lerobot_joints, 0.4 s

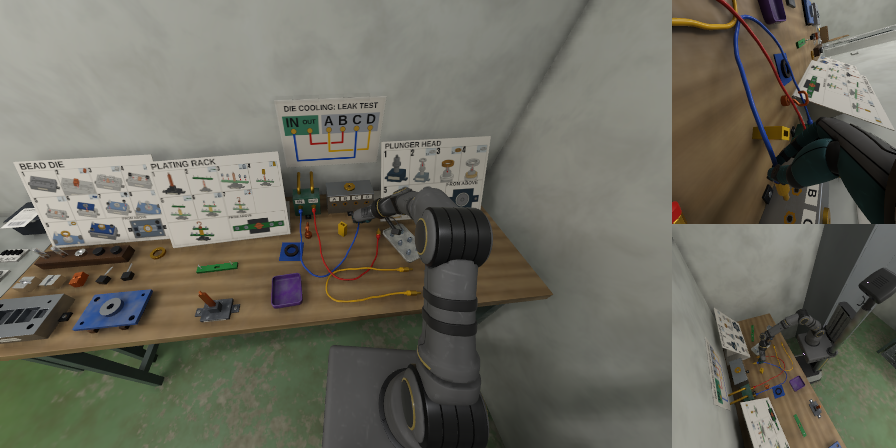R joints -2 36 -3 92 64 47 -149, 581 112 68, 50 4 -87, -8 100 0, 0, tips 13 32 105, 13 49 106, 6 36 57. Torso joints 539. Base. Head 3 47. Camera 19 163 661, 68 4 -74, 6 -100 0
{"j1.pos": -2.3, "j2.pos": 36.2, "j3.pos": -3.1, "j4.pos": 91.8, "j5.pos": 64.4, "j6.pos": 46.6, "j7.pos": -149.3, "grip.pos": 0, "thumb_x.pos": 12.5, "thumb_y.pos": 31.9, "thumb_z.pos": 105.3, "index_x.pos": 13.1, "index_y.pos": 48.9, "index_z.pos": 106.4, "middle_x.pos": 5.6, "middle_y.pos": 36.4, "middle_z.pos": 56.8, "t1.pos": 539.3, "forward.pos": 0.0, "left.pos": 0.0, "turn_left.pos": 0.0, "pan.pos": 3.5, "tilt.pos": 47.4}

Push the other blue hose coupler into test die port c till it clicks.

{"j1.pos": -1.5, "j2.pos": 48.8, "j3.pos": -3.8, "j4.pos": 72.7, "j5.pos": 59.5, "j6.pos": 54.1, "j7.pos": -145.5, "grip.pos": 0, "thumb_x.pos": 13.5, "thumb_y.pos": 43.2, "thumb_z.pos": 102.3, "index_x.pos": 15.1, "index_y.pos": 37.9, "index_z.pos": 102.3, "middle_x.pos": 5.7, "middle_y.pos": 37.6, "middle_z.pos": 54.9, "t1.pos": 539.3, "forward.pos": 0.0, "left.pos": 0.0, "turn_left.pos": 0.0, "pan.pos": 3.4, "tilt.pos": 47.4}
